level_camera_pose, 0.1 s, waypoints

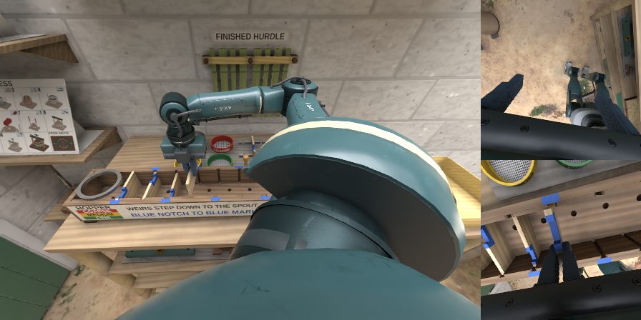R -152 389 377, 0 100 0, 100 0 3, 7. L -435 78 -191, 0 100 0, 51 0 86, 110. Base. Head -59 42. Camera 545, 0 67 74, 100 0 0
R462597344500600500600500503007 L391520202500600500551500586110 B500500500 E500500

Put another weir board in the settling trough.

R462607344500600500600500504000 L391519202 E501500
